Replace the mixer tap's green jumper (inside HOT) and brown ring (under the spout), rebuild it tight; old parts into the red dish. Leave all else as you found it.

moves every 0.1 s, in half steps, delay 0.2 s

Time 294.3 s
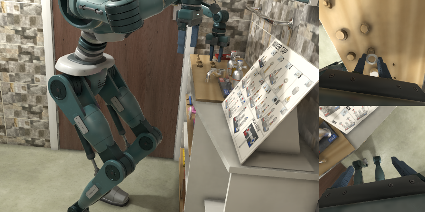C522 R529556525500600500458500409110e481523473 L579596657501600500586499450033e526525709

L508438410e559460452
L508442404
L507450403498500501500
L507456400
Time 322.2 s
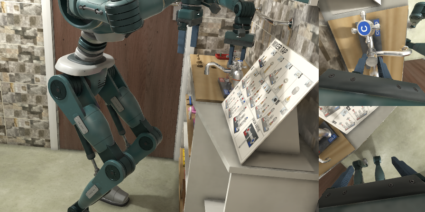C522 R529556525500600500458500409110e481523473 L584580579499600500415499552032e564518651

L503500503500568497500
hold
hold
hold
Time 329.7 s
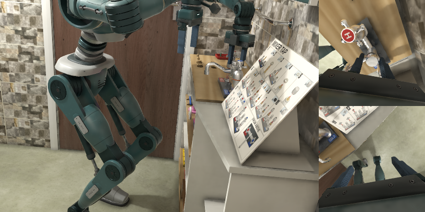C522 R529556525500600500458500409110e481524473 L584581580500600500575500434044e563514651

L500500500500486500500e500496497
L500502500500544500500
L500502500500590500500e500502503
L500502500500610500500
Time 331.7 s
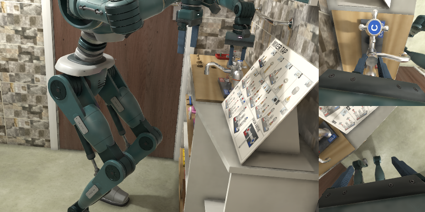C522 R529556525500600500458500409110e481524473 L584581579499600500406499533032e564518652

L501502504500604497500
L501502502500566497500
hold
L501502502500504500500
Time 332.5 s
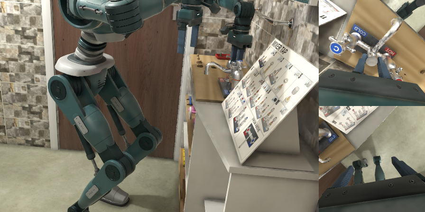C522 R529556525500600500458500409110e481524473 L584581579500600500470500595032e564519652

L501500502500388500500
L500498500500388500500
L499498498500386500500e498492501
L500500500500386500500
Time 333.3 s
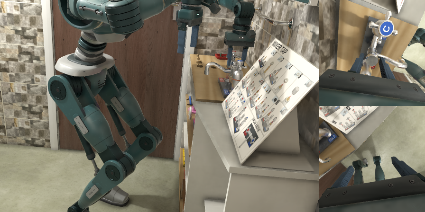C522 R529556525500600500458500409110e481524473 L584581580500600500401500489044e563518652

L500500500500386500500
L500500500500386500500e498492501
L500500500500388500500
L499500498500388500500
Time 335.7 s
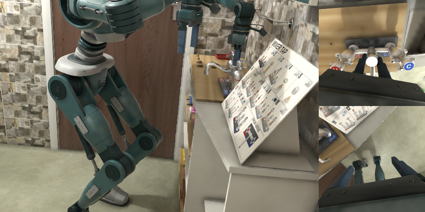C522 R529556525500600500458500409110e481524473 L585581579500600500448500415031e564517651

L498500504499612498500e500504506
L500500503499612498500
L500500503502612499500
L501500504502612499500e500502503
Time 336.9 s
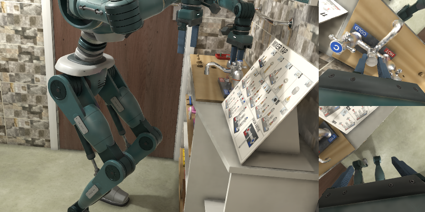C522 R529556525500600500458500409110e481524473 L584581579499600500470500595031e564519651

L503500503499452498514
L503500503499406498513e500494500
L503500503500386497500
L500500500500386500500
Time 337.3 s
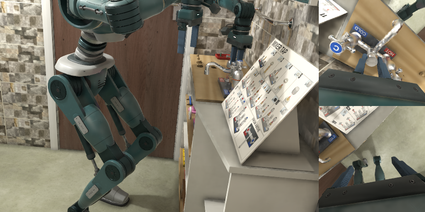C522 R529556525500600500458500409110e481524473 L584581579499600500459500591032e564519652

L499500498500386500500e500494497
L500500500500386500500
L500498500500386500500
L500500500498386501500e498494504
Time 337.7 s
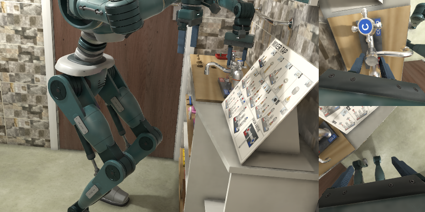C522 R529556525500600500458500409110e481524473 L584582580500600500405500530044e564518652

L500500500500386500500
L500500500500388500500
L500500500500388500500e498492501
L500500500498386501500
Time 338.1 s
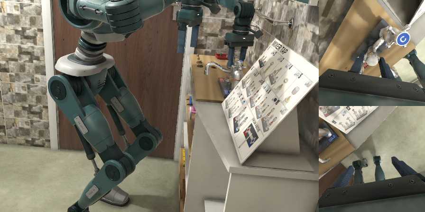C522 R529556525500600500458500409110e481524473 L584581580500600500414500449044e563517652

L500500500500386500500
L500500500500386500500e500496497
L500500500500386500500
L499498498498388501500e499488498
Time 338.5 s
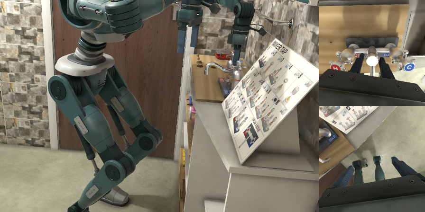C522 R529556525500600500458500409110e481524473 L584581580500600500480500402044e563516651

L500500500498388501500
L502500499500386500500
L500500500500386500500
L500500500500396500477e499490498
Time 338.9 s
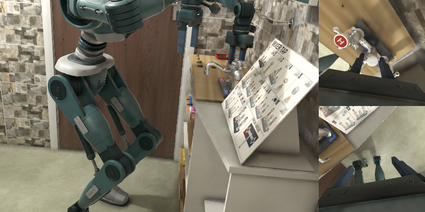C522 R529556525500600500458500409110e481524473 L584581580500600500560500420044e563514651

L500500500500436500500
L500500500500486500500
L500500500500542500500
L500500500500584500500
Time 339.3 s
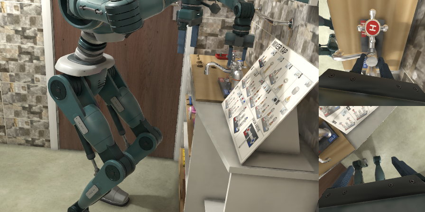C522 R529556525500600500458500409110e481524473 L584581579500600500597500476035e563513651

L500502500500604500500e500506506
L500502500500606500500
L500502500500606500500
L498502501500608500500e500502503
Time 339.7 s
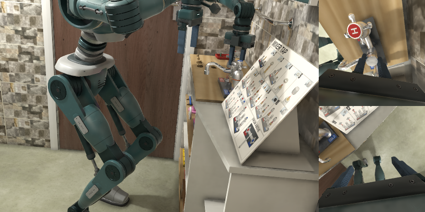C522 R529556525500600500458500409110e481524473 L584581579500600500574500432032e563514651

L498502501499608498500
L498502501499608498500
L498502501500608500500
L498502501500608500500e500502503
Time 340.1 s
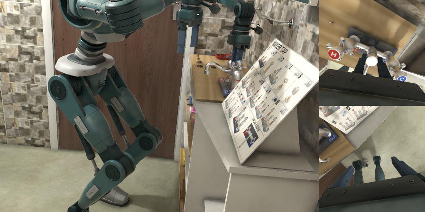C522 R529556525500600500458500409110e481524473 L584581579500600500504500400032e563515651

L500502503500606500500
L500502503502606499500
L500502503502606499500
L500502503502608499500e500504503
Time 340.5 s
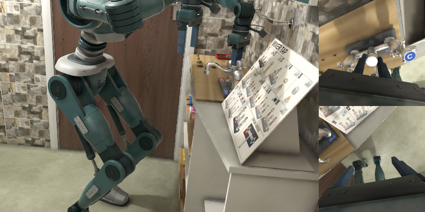C522 R529556525500600500458500409110e481524473 L584581579500600500432500427032e563517651

L500502503502608499500
L500502503502608499500
L500502503500606497500e500500503
L500502503500606497500
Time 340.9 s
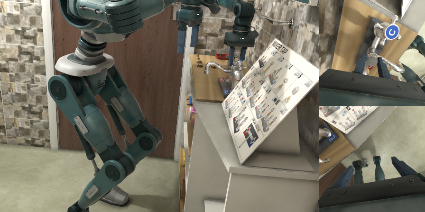C522 R529556525500600500458500409110e481524473 L584581579499600500400499496032e564518652

L500502503500608497500
L500502503502600499500
L501500502502564499500
hold
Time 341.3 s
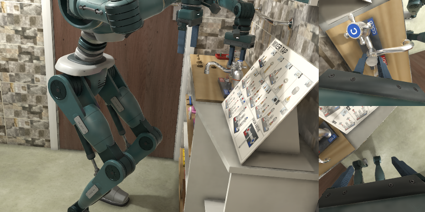C522 R529556525500600500458500409110e481524473 L584582579499600500427500568032e564519652

hold
hold
L501500502500454500514e498488501
L501500502500406500512
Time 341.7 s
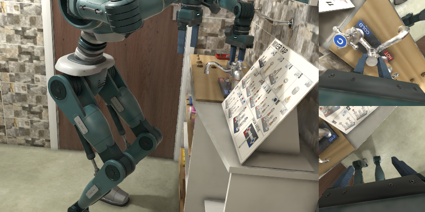C522 R529556525500600500458500409110e481524473 L584582579500600500449500586032e564520652

L501500502500388500500
L500500500500386500500
L500500500500386500500e500492497
L500500500500386500500
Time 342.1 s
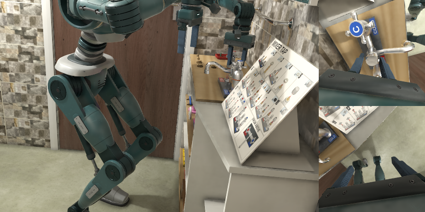C522 R529556525500600500458500409110e481524473 L584582579500600500412500548044e564519652

L500500500500386500500
L498502501500386500500e500496497
L500500500498386501500
L499498498498396501477
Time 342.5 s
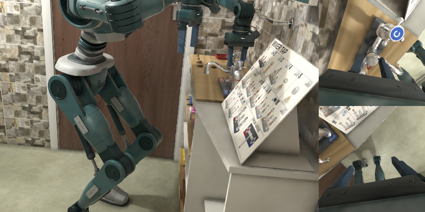C522 R529556525500600500458500409110e481524473 L584582580500600500406500466044e564518652

L500500500500436500500
L500500500500482500500e500496497
L501500502500524500500
L501500502500550500500
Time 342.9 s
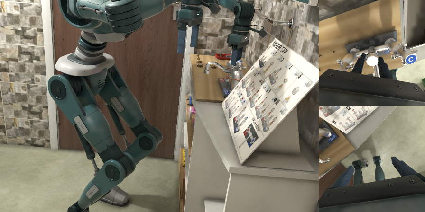C522 R529556525500600500458500409110e481524473 L584582579500600500449500414033e564517652

L501500502500560500500
L501500502500560500500e500500500
L501500502500558500500
L501500502500558500500
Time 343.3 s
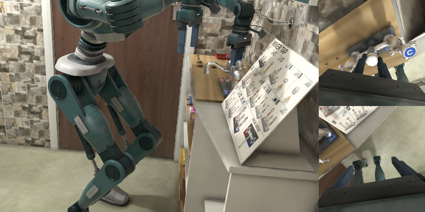C522 R529556525500600500458500409110e481524473 L584582579500600500427500432032e564518652

L501500502500556500500
L501500502500556500500
L501500502502556499500e500496497
L501500502502554499500
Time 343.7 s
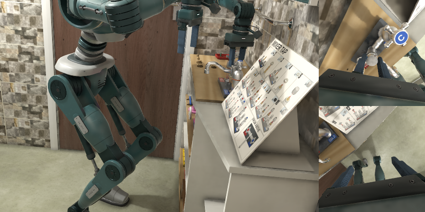C522 R529556525500600500458500409110e481524473 L584582579500600500405499468032e564518652

L500500500499554498500
L500500500499554498500
L500500500502542499500
L500500500500500500500
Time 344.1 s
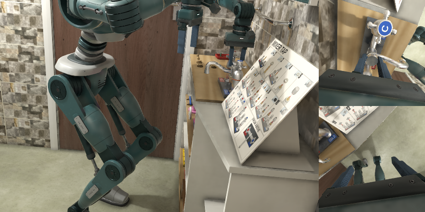C522 R529556525500600500458500409110e481524473 L584582579499600500401500513032e564519652

hold
hold
hold
hold
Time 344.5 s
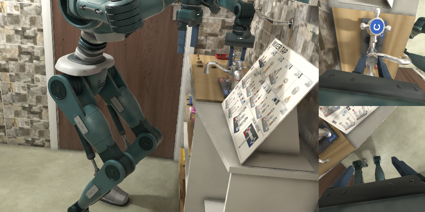C522 R529556525500600500458500409110e481524473 L584582579499600500402500518032e564519652

L500500500500502500500
L500500500500516500500
L500500500500530500500
L500500500500526500500
hold
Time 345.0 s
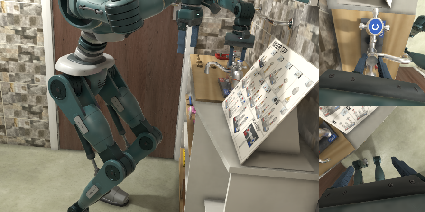C522 R529556525500600500458500409110e481524473 L584582579499600500403500525032e564519652

hold
L500500500500502500515
L500500500500502500512
hold
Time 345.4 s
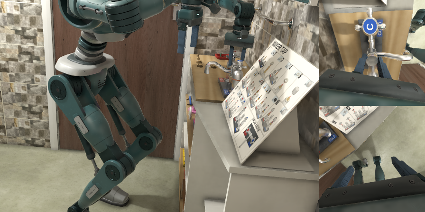C522 R529556525500600500458500409110e481524473 L584582579499600500405500532032e564519652

hold
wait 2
L500480500
L497460500500496500536
L489448499500486500500e495468507
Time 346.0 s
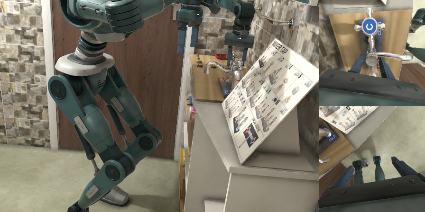C522 R529556525500600500458500409110e481524473 L584582579499600500405499533044e564519652

L477444501500474500500
L463448503500470500500
L453460503500470500500
L454474502500470500500
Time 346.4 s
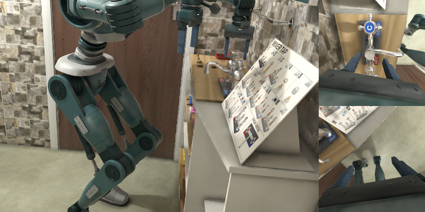C522 R529556525500600500458500409110e481524473 L582572579500600500403500523069e563514653

L464484501501472502500
L479492500500482503500
L493498501
hold
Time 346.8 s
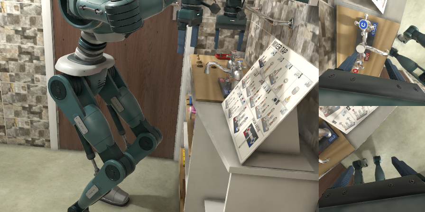C522 R529556525500600500458500409110e481524473 L573565580500600500400500501080e562511655

hold
hold
hold
hold
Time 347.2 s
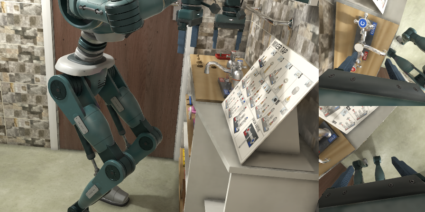C522 R529556525500600500458500409110e481524473 L572565580499600499400499498080e562510655

hold
hold
hold
hold
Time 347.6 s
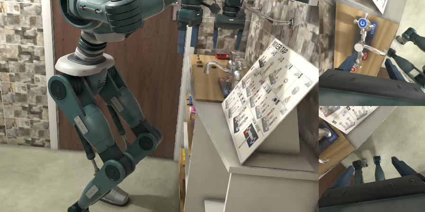C522 R529556525500600500458500409110e481524473 L572565580499600499400499498080e562511655

hold
hold
hold
hold
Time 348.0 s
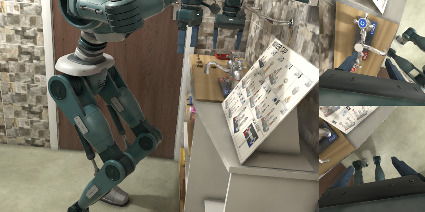C522 R529556525500600500458500409110e481524473 L572565580499600499400499498080e562511655

done
